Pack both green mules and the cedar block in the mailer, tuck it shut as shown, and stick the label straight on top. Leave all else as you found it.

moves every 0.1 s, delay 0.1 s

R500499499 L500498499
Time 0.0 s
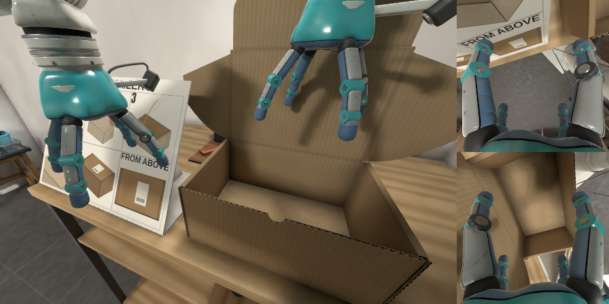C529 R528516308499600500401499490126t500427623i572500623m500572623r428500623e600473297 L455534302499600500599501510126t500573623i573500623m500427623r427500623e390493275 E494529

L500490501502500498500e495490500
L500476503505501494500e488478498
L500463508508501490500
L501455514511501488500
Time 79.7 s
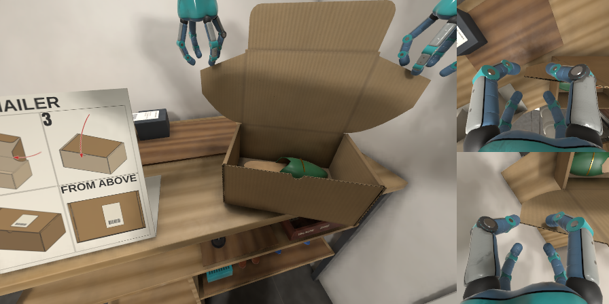C536 R599516344504598520445485582052t500467623i533500623m500533623r467500623e593467261 L484515368504598520584486553052t500533623i532500623m500467623r467500623e418455323 E524536

R499526498 L500528499
R500524498 L500527498e504509502
R501522498 L501524499e505509502
R500515499 L501516499
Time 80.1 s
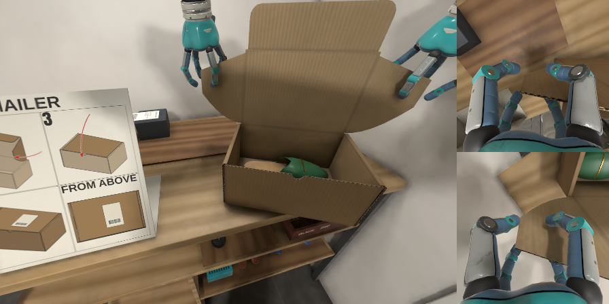C536 R599527344504598520445485582052t500467623i533500623m500533623r467500623e594474261 L484527368504598521584485553053t500533623i533500623m500467623r467500623e419461324 E524536

hold
hold
R500498498
hold
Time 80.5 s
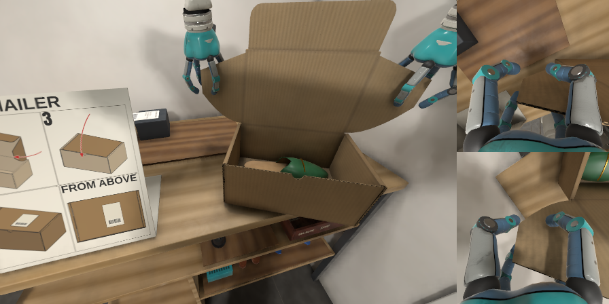C536 R599530344504598520445485582052t500467623i533500623m500533623r467500623e593476261 L485530368504598521584485553053t500533623i533500623m500467623r467500623e420463324 E524536

Rt500501500
Rt500505500i496500500m500496500r504500500 Lt500496500i496500500m500504500r504500500
hold
Rt500505500i496500500m500496500r504500500 Li496500500r505500500
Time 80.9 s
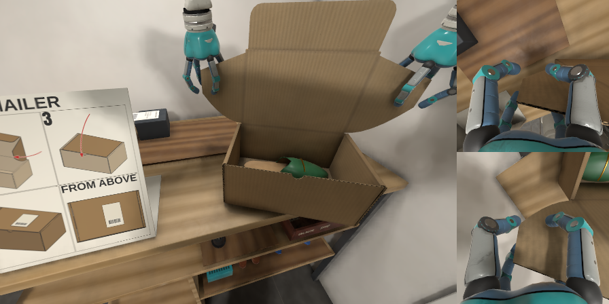C536 R599530344504598520445485582048t500470623i531500623m500531623r469500623e593476261 L485530368504598521584485553050t500531623i531500623m500468623r469500623e420463324 E524536

Rt500505500i496500500m500496500r504500500 Lt500496500i496500500m500504500r504500500
Rt500505500i496500500m500496500r504500500 Lt500496500i496500500m500504500r504500500
Rt500505500i496500500m500496500r504500500 Li496500500m500504500r504500500
Rt500505500i496500500m500496500r504500500 Lt500496500i496500500m500504500r504500500
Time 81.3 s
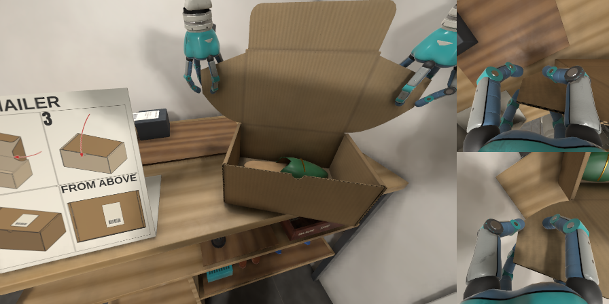C536 R599530344504598520445485582038t500476623i527500623m500527623r473500623e593476261 L485530368504598521584485553040t500526623i527500623m500473623r473500623e420463324 E524536

Rt500505500i496500500m500496500r504500500 Lt500496500i496500500m500504500r504500500
Rt500505500i496500500m500496500r504500500 Li496500500m500504500r504500500
Rt500505500i496500500m500496500r504500500 Lt500496500i496500500m500504500r504500500
Rt500505500i496500500m500496500r504500500 Lt500496500i496500500m500504500r505500500
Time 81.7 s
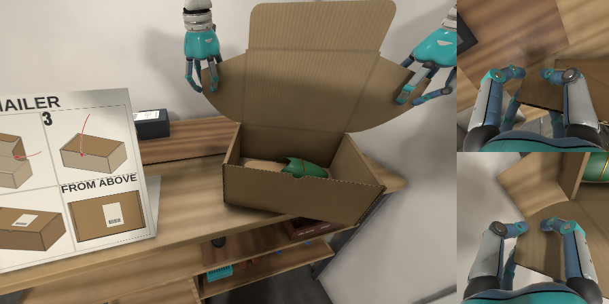C536 R599530344504598520445485582029t500481623i523500623m500523623r477500623e593476261 L485530368504598521584485553033t500523623i523500623m500476623r477500623e420463324 E524536

Rt500505500i496500500m500496500r504500500 Li496500500m500504500
Rt500505500i496500500m500496500r504500500 Lt500496500i496500500m500504500r505500500
Rt500505500i496500500m500496500r504500500 Lt500496500i496500500m500504500r505500500
Rt500505500i496500500m500496500r504500500 Li496500500m500504500r505500500
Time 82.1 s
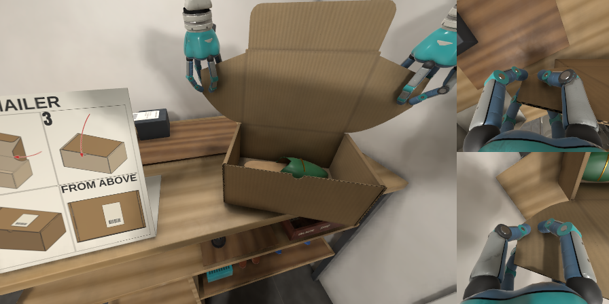C536 R599530344504598520445485582019t500486623i519500623m500519623r481500623e593476261 L485530368504598521584485553024t500518623i519500623m500481623r482500623e420463324 E524536

Rt500500499i495500500m500495500r505500500 Lt500496500i496500500m500504500r505500500
Ri495500500m500495500r505500500 Lt500496500i496500500m500504500r505500500
Rt500499500i495500500m500495500r505500500 Li495500500m500504500r505500500
Ri495500500m500495500r505500500 Lt500496500i495500500m500504500r505500500
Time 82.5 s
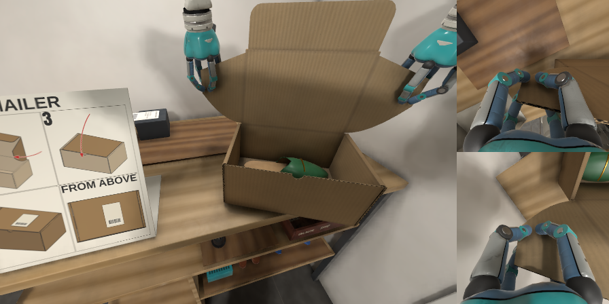C536 R599530344504598520445485582012t500488623i514500623m500514623r486500623e593476261 L485530368504598521584485553015t500514623i514500623m500485623r487500623e420463324 E524536

Rt500499500i495500500m500495500r505500500 Lt500496501i495500500m500505500r506500500
Ri499500500m500495500r505500500 Lt500496500i495500500m500505500r502500499
Rm500495500r501500500 Lt500501500i499500500m500505500r500500499
Rt500503499i495500498m500497498r504500498 Li500500499m500505500r500500499
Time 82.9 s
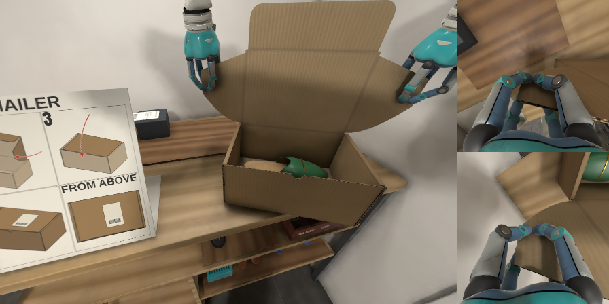C536 R599530344504598520445485582009t500488623i511500624m500510624r490500624e593476261 L485530368504598521584485553008t500510624i511500624m500489623r490500624e420463324 E524536

Rt500506498i490500495m500492495r508500495 Lt500495498i494500497m500504498r508500497
Rt500508497i487500494m500490494r511500494 Lt500491496i489500494m500508494r513500494
Rt500506497m500490494 Lt500490496i488500494m500508494
R498498495501505500500 L499499495499495499500t500492496m500509494
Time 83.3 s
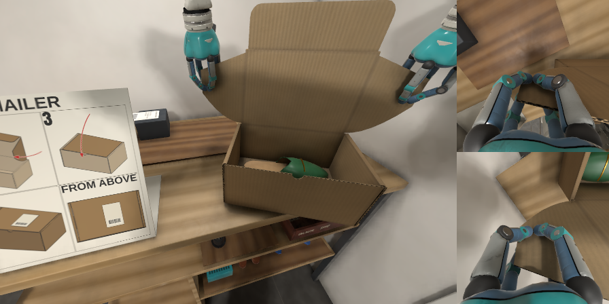C536 R599530344504598520445485582004t500491622i511500624m500508623r491500623e593476261 L485530368504598521584485553005t500510623i510500623m500491623r491500623e420463324 E524536

R497498489501512502500t500504498e520500490 L498499489499488497500m500508495
R495498485501517503500m500491495r510500494 L498499484499484496500m500508496
R493498484501518503500 L499499483499482496500m500507496
R492498485501517503500 L500499483500482496500
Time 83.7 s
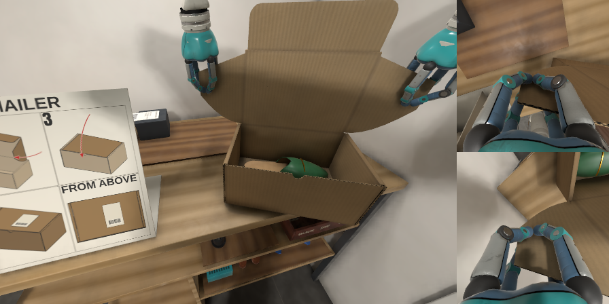C536 R598531340505598520462483591003t500491622i510500624m500508623r491500623e600477257 L484531363504598520572483567004t500509623i510500623m500492622r492500623e417462324 E524536

R491499485501517504500 L501498483500483496500
R490498486502518504500i489501494r510501495 L503498483499483496500
R489498486502518504500i489501494r510501495 L504498483499482496500
R488498487501518504500i489501494r510501495 L505499484499482496500
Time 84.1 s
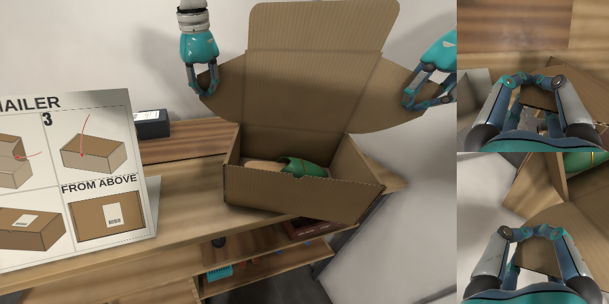C536 R595531333506598521488480597003t500491622i510500624m500508623r491500623e607478252 L484531356504598520550480584003t500509623i510500623m500492622r492500623e415462323 E524536

R487499488501517504500i489501494r510501495 L506499484500482496500
R487499489502517505500i489501493r510501494 L507499484500483496500i489501494m500506497r511501494
R486499490503517506500i489501494r510501495 L508499485499483496500i489501494r511501494
R485499491503517506500i489502494r509502495 L508499486499483496500i489501494r511501494
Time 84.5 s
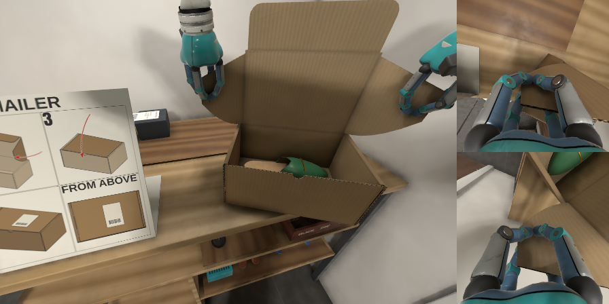C536 R590531328505598522515478596003t500491622i509500623m500508623r492500623e611480248 L487531350504598521525479594003t500509623i509500623m500492622r492500623e416462324 E524536

R485499491503516507500i489502494r509502495 L509500486499483496500i489502494r511502494
R485500492503516507500i490502494r509502495 L510500487500483496500i489502494r511502494
R485500493503516507500i490502494m499491495r509502495e504504495 L511500488500482496500i489502494r511502494
R485500494503516507500i490502494m499491495r509502495 L511500489499482496500i489502494r511502494
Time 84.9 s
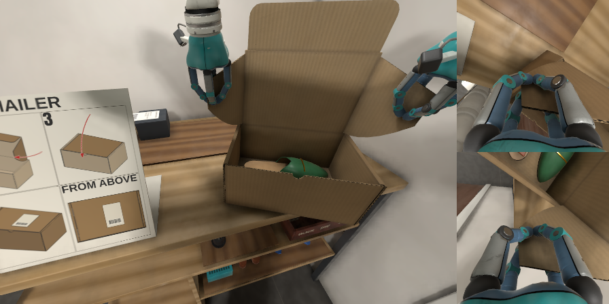C536 R584531325501597525541477588003t500491622i509500623m500508623r492500622e613484246 L491532345504598521498479598003t500509623i509500623m500492622r492500623e418463324 E524536

R485500495503516507500i490502495m499491495r509502496 L512500489499483496500i489502494r511502494
R485500496503516507500i491502495m499491495r509502496 L512500490500483496500i489502495r511502494e512501502
R485500497502516507500i491502495m499491495r509502496 L513500491500483496500t500492496i489502495r511502494e512500501
R484501498502516508500t500503498i490502494m499491494r509502495 L513500493499483496500i489502495r511502494
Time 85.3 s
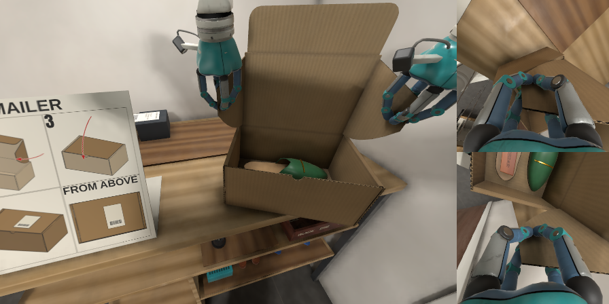C536 R578533323498596529561478576004t500491622i509500623m500508623r492500623e614486244 L495533340504598522475480595003t500509623i509500623m500492622r492500623e423465325 E524536

R484501498502516508500i491502495m499491495r509502495 L513501493499483496500t500493496i489502494r511502494
R485500499503515508500i491502495m499491495r509502495 L514499494500483495500i489502494r511502494
R486504497505513509500i491502495m499491495r508502495 L512503492501484496500i489502494m500506497r511502494
R490509493509508508500i491503495m499491495r508503496 L507507490503489497500i489502494r511502494
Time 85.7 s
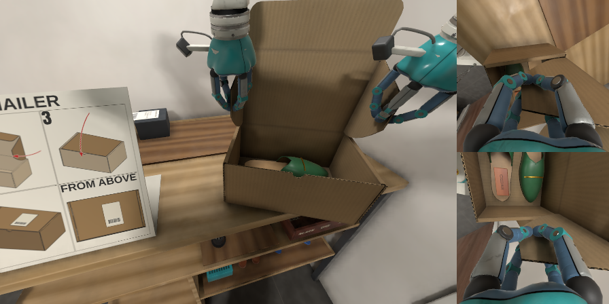C536 R571532323493594534581486557005t500490622i509500623m500508623r492500622e613489244 L502532337505597522448484584003t500508623i509500623m500492622r492500623e428465325 E524536

R494515489513501507500i491503495m499491495r508503496 L501513488506496497500i489502494r511502494
R497518487515496506500i490503494m499491495r508503495 L497516488508499498500i489502494r511502494
R498519488516494505500i490503494m499491495r508503495 L497516488509500498500i489502494r511502494
R498520489517494504500i490503495m499491496r508503496 L498517490509500498500i489502494r511502494
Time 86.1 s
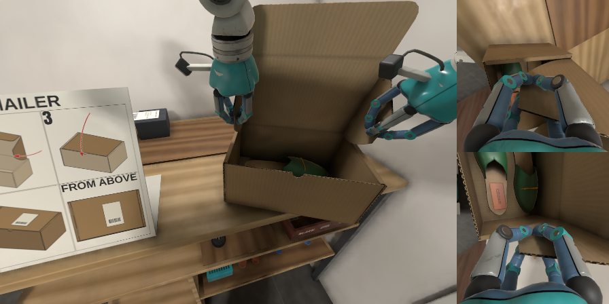C536 R568538319484584551584484552006t500489622i510500623m500509622r492500622e617498234 L503538333507595532441478578003t500508623i509500623m500492622r492500623e430469326 E524536

R498519491516494504500i490503495m499491496r508503496 L498516492509500498500i489502494r511502494
R498517493514494503500i490503495m499491496r508503496 L498514494508500498500i489502494r511502494
R498516494513494502500i489503494m499491495r508503496e502516475 L499513495507500498500i489502494r511502494
R498512496510495502500i489503494m499490495r508503496e501510482 L500508496505500499500i489502494r511502494
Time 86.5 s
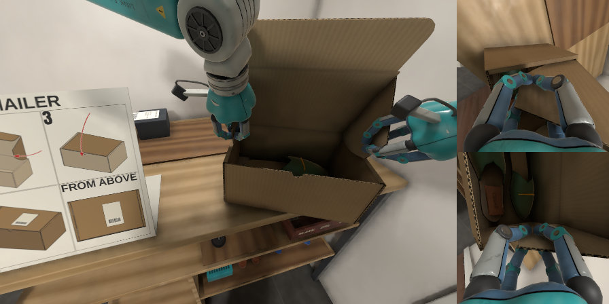C536 R568545316478570568581475553008t500488623i511500624m500509623r492500622e620508221 L502546330510589544441470575003t500508623i509500623m500492622r492500623e431474326 E524536

Ri489503494m499490496r508503496 L500503498i489502494r511502494
Ri489503494m499490496r508503496 Li489502494r511502494
Rt500507497i489503494m499490496r508503496 Li489502494r511502494
Ri489503494m499490495r508503496 Lt500494497i490502494r511502494
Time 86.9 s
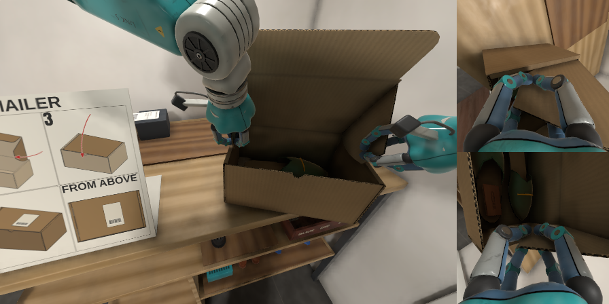C536 R568547316477566572580471552008t500488623i511500623m500509623r492500622e620512217 L502548329510588547441468574003t500508623i509500623m500492622r492500623e432477325 E524536

Ri489503494m499490495r508503496 L500498501t500497499i495501498m500503499r505501498
Ri488503494m499490495r508503496 L499498501t500501500i501500500m500499500r499500500
Rt500507496i488503494m499490495r508503496 L498498501t500502500i502500500m500498500r498500500
Ri489503494r508503496 L498498501t500503500i503500500m500497500r497500500
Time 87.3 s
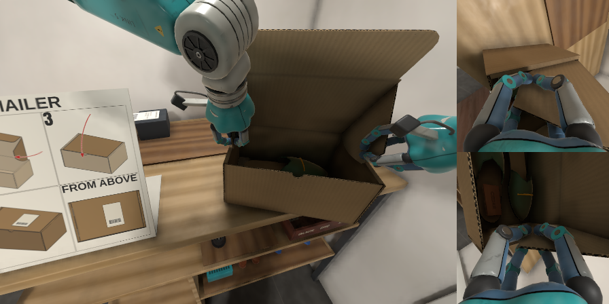C536 R568547316477566572580471552008t500488623i511500623m500509623r492500622e620512217 L502548329510588547441468574005t500509623i510500624m500491623r491500624e432477325 E524536

Ri489503494m499491496r508503496 L498498500t500504500i503500500m500496500r496500500
Ri489503494m499491496r508503496 L498498500t500509499i508500499m500491500r490500499
Ri489503494r508503496 L498492497t500508500m500491500r489500499
Ri489503494r508503496 L497481493501501500500m500494500r492500500e498487501
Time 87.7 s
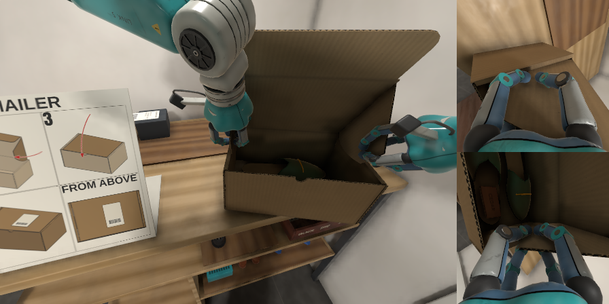C536 R567547316476566572580472553007t500489623i511500623m500509623r492500622e620512217 L501547329510588547441468574017t500516623i515500623m500485623r485500623e431476325 E524536

Ri489503494r508503496 L497469488501502501500m500497501r496500501e500479501
R500500498500499502500i489503494r508503496 L497459483501502502500e501475501
Ri489503494r508503496 L500454480e503473500
Ri488503494m499490494r508503496 L504453478r501500500e509473499
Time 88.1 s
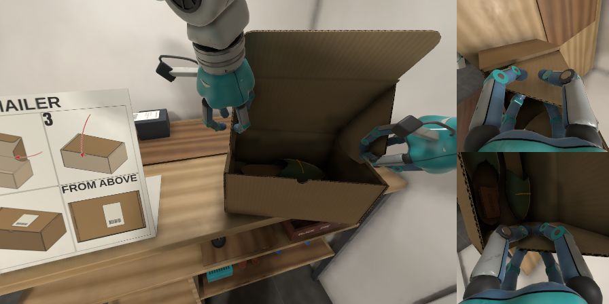C536 R567547316475565572580472553006t500489623i511500623m500509623r492500622e621511216 L500532324510587548443466575026t500520623i519500623m500481623r479500624e430468326 E524536

Ri488503494m499490494r507503496 L508453477e514473498
R500500499i488503494r507503496 L511454476e517472497
Ri488503494m499492496r507503497 L515456478
Ri488503494m499492496r507503497 L519456482
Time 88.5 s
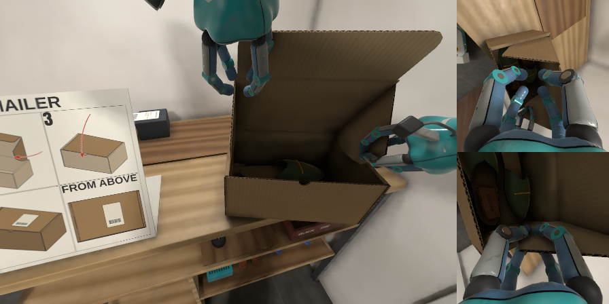C536 R567547316475565571580472554006t500489623i511500623m500508622r491500622e621511216 L504512314510587548443466575026t500520623i520500623m500481623r480500623e436456325 E524536

Ri488503494m499492496r507503497 L527462492
Rt500507496i488503494m499492496r507503497 L536469504500501500500
Ri488503494m499491495r507503497 L542474512
Ri488503494m499492496r507503497 L544476515
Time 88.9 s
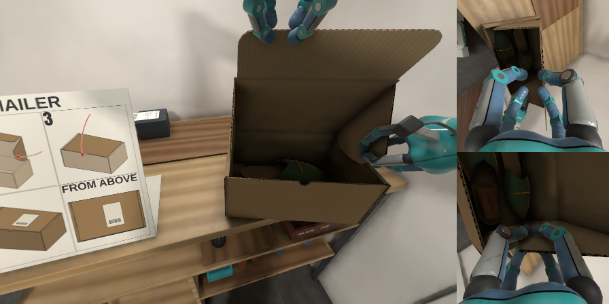C536 R567547316475565571580472554006t500489622i510500623m500508623r491500622e621511216 L515499312510587548443466575025t500519623i520500623m500481623r480500623e447447322 E524536

Ri488503494r507503497 L545480515
Ri488503493m499492496r507503497 L547484516
Ri488503493m499492496r507503497 L547487516501500500500
Ri488503493m499492496r507503497 L547488516502500500500
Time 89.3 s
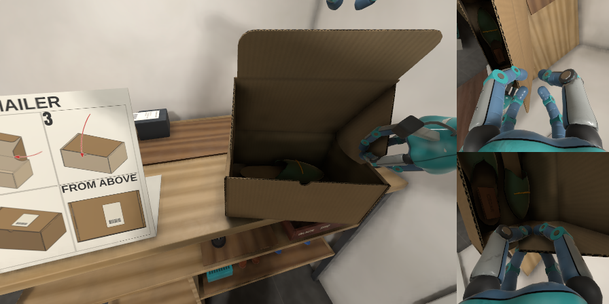C536 R567547315475565571580472554006t500489622i510500623m500508623r491500622e621511216 L538489320510588547443466575026t500519623i520500623m500481623r480500623e462445317 E524536

Ri488503494m499493497r507503497 L542496514502500499500
Ri488503494m499493497r507503497 L534507510502500499500
Ri488503493m499492496r507503497 L524516506502500499500
Ri488503493m499493496r507503497 L516521502502500499500
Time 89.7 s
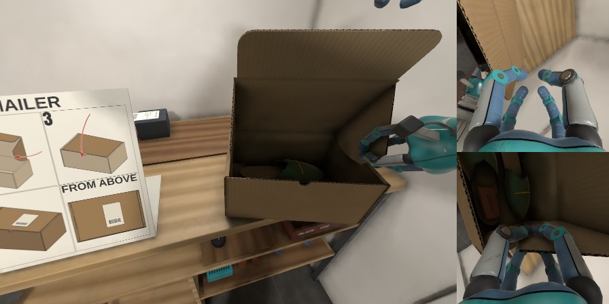C536 R567547315475565571580472554006t500489622i510500624m500508623r491500622e621511216 L555490325510586549443464574026t500519623i520500623m500481623r480500623e477446309 E524536

Ri488504493m499493496r507502497 L508517500
Ri488504493m499493496r507502497 L502507500
Ri488504493m499493496r507502497
Ri488504493m499492496r507502497
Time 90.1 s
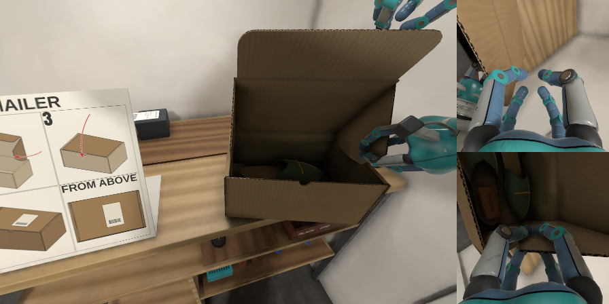C536 R567547315475565571580472554006t500489622i510500623m500508623r491500622e621511216 L558496326510586550443463574026t500519623i520500623m500481623r480500623e481450307 E524536

Ri488504493m499492496r507502497 Lt500501501i501500501m500499500r499500500
Rt500513492i479504487m499483490r516503491 L499501496500496500500t500510501i509500501m500490500r491500500
Rt500520486i470504477m499475481r525503482 L497505492500489500500t500518500i518500500m500482500r482500500
Rt500522485i469503475m499473479r527503480 L496507491500489500500t500521500i521500500m500479500r479500500
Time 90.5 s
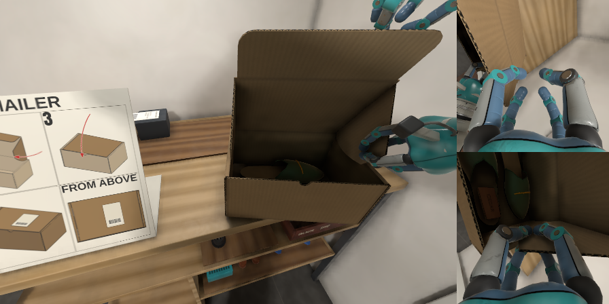C536 R567547315475565571580472554005t500489622i510500623m500508623r492500622e621511216 L558497325508586551440464571034t500524624i523500624m500477623r477500623e481450307 E524536

Ri469504475m499472479r527503480 L497507493
Ri469503475m499473480r527503480 L497508494500499500500m500488499
Ri469503475m499474480r527503480 L497508495m500491499
Ri469504475m499474480r527503480 L498508495
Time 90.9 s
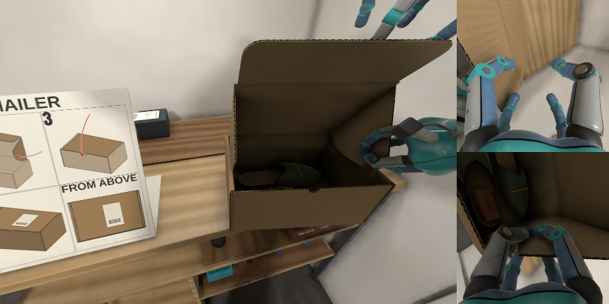C536 R567548315475566571580472554003t500491622i510500623m500507622r492500622e621512216 L556500322504586551434464566069t500542624i541500623m500460623r459500623e483452306 E524536

Ri469504475m499474480r527503480 L498508496m500494500
Ri469504475m499474480r527503480 L498507495499500501500m500495500
Ri469504475m499475481r527503480 L498506495497500501500
Ri469504475m499475481r527503480 L497505495496501501500m500497500
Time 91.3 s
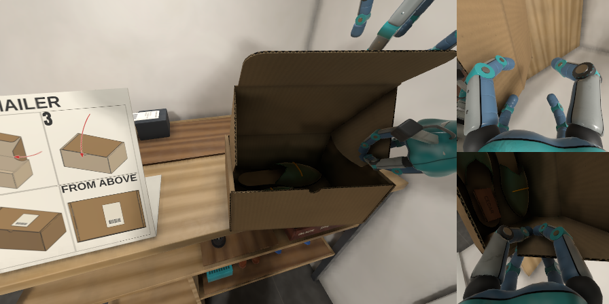C536 R567548315475566571580472554003t500491622i510500623m500507622r492500623e621512216 L555503321504586551434465566073t500542624i542500623m500456623r458500623e482453306 E524536

R500495501i469504474m499475480r527503479 L497505495496501501500
Ri469504475m499475481r527503479 L497506495495501501500m500498500
Ri469504475m499475481r528503479 L497507497494501501500m500499501
Ri469504475m499475481r528503479 L497507499494501502500m500498501
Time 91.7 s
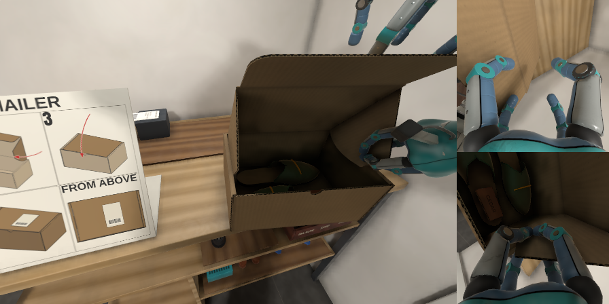C536 R567549315475566571580472554002t500491622i509500623m500507622r491500623e621512216 L555505320504589544434469568073t500542624i542500623m500457623r458500623e481455308 E524536

Ri470504475m499475481r528503479 L497508499493501502500
Ri470504475m499475481r528503478 L498507498495501501500
Ri470504475m498475481r528503478
Ri470504475m498475481r528503478 Lm500494501
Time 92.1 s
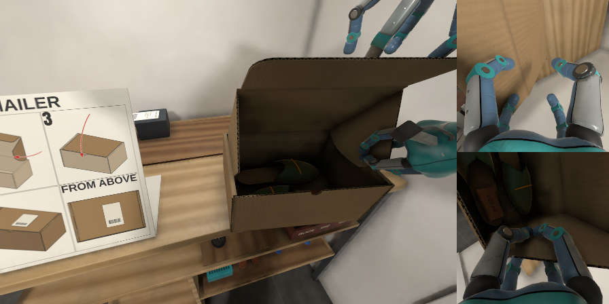C536 R567549315475566571580472554002t500491622i509500623m500507622r491500623e620512216 L554507319504593536434476571069t500542624i542500623m500460623r458500623e480457309 E524536

Ri470504475m498475481r528503478 L499503498
Ri470504475m498475481r528503478 Lm500493501
Ri470504475m498475482r528503478 L498505499498500502500t500505500i505500500m500488501r495500500
Ri470504475m498476482r528503478 L498507500496501502500m500486501
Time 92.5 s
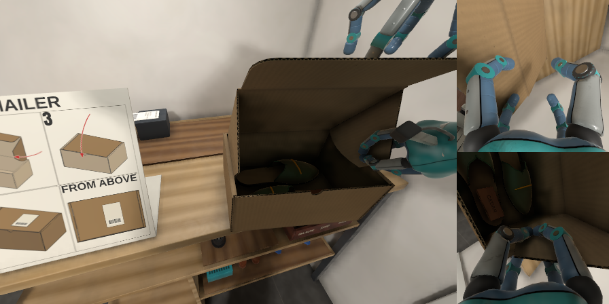C536 R567549315475566571580472554002t500491622i509500623m500507622r491500623e620512216 L554507319505593536434476571069t500542624i542500623m500460623r458500623e480457309 E524536

Ri470504476m498476482r528503478 L498509501494502502500m500485501
Rt499519486i471504476m498475482r528503478 L499508501494502502500m500487500
Ri471504476m498475482r528503478 L498509500494501502500
Rt499518486i471504476m498475481r529503477 L498510500494501502500
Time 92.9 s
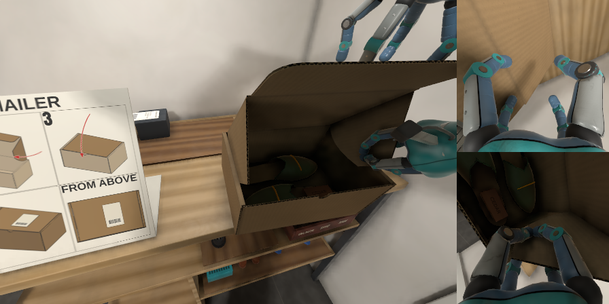C536 R567549315474566571580473554001t500492621i508500622m500507622r491500623e620512216 L554510320504596527435482574081t500547624i546500623m500453623r454500623e480459309 E524536

Rt499518486i471504476m498475481r529503477 L498511500494502502500
Rt499517487i471504477m498475482r529504478 L498511500494502502500m500493500
Ri471504477m498475482r529504478 L499510500494501502500m500494500
Rt499517488i471504477m498475482r530504476 L499510501494501503500
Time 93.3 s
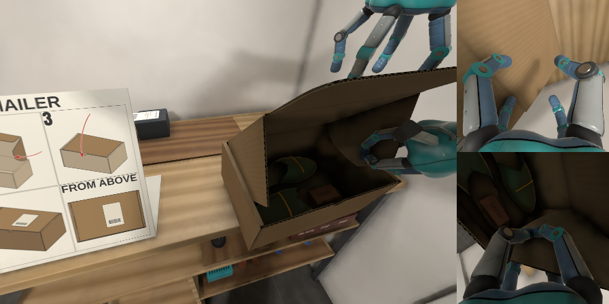C536 R567549315474565571580473554000t500493621i508500622m500507622r492500623e621512216 L553514321503599517436489576084t500547624i546500623m500450623r453500623e479462310 E524536

Rt499517488i471505477m498475482r530504475 L499511501494502503500m500495500
Rt499517488i472505477m498475481r530504475 L498512502494502502500m500497501
Rt499517488i472505477m497475481r530504475 L498513503494501502500m500500501
Ri472505477m497475481r530504474 L498514504494501503500m500503502
